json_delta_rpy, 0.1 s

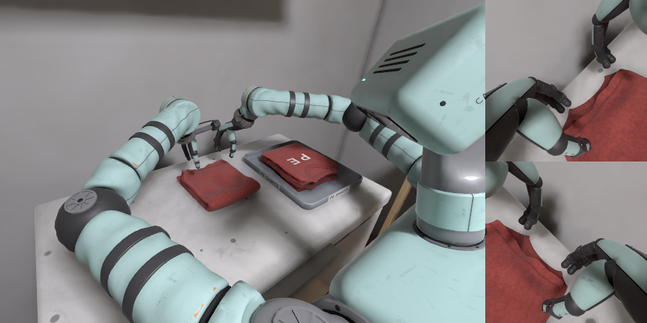R 668 -50 74, -10 18 -98, 98 16 -7, 49, tips 12 8 105, 18 70 105, 4 71 105. L 671 57 73, -11 -19 -98, -98 17 8, 50, tips 13 -8 104, 18 -70 105, 3 -70 105. Base. Camera 99 325 447, 67 -53 -51, -60 -80 5

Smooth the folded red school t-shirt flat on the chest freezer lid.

{"right": {"position": {"x": 5.9, "y": -0.3, "z": -6.7}, "grip": 0.62}, "left": {"position": {"x": 5.9, "y": 0.0, "z": -7.0}, "grip": 0.61}}
